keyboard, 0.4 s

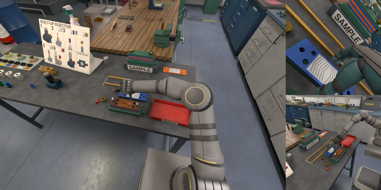R -64 616 490, -1 100 0, 22 0 97, 68, tips 12 -1 105, 18 80 106, 3 80 105. Base. Head 13 52. Camera 647, 0 79 61, 100 0 0

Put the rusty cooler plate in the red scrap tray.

> a4 r70 s13 z2
